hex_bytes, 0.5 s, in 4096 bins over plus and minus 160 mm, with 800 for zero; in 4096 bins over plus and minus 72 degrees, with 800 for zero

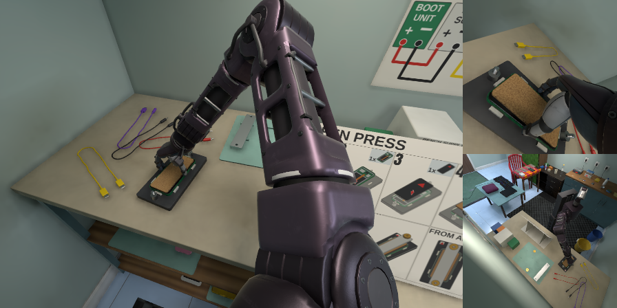R -179 478 425, 2 100 0, -93 2 37, 68, tips 13 -1 104, 20 79 105, 5 80 105, -8 34 55, -18 33 50. Base. Head -53 44. Camera 1364, 0 70 72, 100 0 0

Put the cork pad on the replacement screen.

8247E97F07CB80985127E80080080080080080080080080080080080C800800800800800800800800
